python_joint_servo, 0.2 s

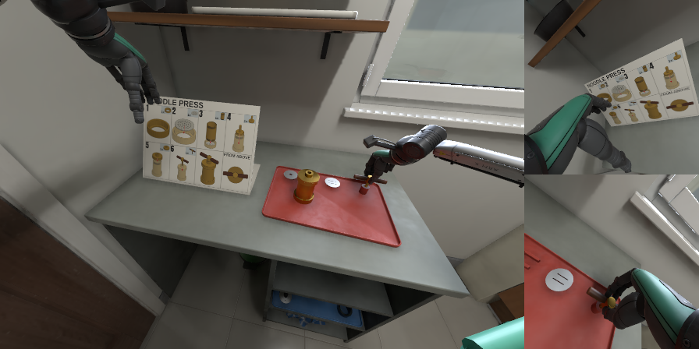R joints 126 85 -124 100 -117 56 -128, 532 -494 74, 0 1 -100, 89 -46 0, 13, tips 15 32 124, 24 59 125, 6 60 125, -10 41 57, -21 41 52. L joints 103 36 -60 91 63 -98 46, 589 138 317, 0 0 -100, -100 0 0, 96, tips 15 12 123, 21 -106 124, 4 -106 125, -13 -107 122, -28 -104 102. Torso joints 210. Base. Camera 162 -19 450, 76 -18 -63, -21 -98 3
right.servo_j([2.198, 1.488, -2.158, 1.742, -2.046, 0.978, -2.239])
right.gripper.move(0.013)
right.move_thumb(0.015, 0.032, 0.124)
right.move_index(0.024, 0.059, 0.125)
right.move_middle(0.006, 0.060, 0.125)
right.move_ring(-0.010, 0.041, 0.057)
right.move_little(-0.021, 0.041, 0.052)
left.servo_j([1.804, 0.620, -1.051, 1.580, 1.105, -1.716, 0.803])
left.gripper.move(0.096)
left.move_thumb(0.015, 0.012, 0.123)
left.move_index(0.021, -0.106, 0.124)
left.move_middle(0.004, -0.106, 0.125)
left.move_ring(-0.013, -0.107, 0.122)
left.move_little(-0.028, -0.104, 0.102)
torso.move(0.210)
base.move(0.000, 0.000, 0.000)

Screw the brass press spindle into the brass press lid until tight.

right.servo_j([2.231, 1.498, -2.109, 1.756, -2.016, 1.051, -2.276])
right.gripper.move(0.000)
right.move_thumb(0.016, 0.049, 0.118)
right.move_index(0.022, 0.050, 0.122)
right.move_middle(0.006, 0.052, 0.121)
right.move_ring(-0.011, 0.041, 0.057)
left.servo_j([1.803, 0.621, -1.050, 1.581, 1.106, -1.716, 0.803])
